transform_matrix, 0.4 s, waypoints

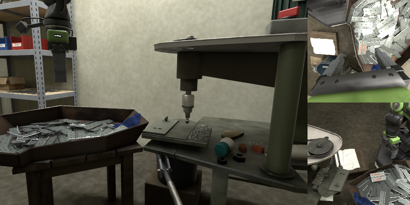R 386 161 631, 0 0 -100, 0 100 0, 94. Camera 403 -458 654, 40 90 -17, 91 -41 1
matrix: -1.000 0.000 -0.003 0.386 0.000 1.000 0.001 0.161 0.003 0.001 -1.000 0.631; gripper: 0.094

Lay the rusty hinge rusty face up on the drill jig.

matrix: -1.000 0.005 0.015 0.387 0.005 1.000 -0.005 0.161 -0.015 -0.005 -1.000 0.585
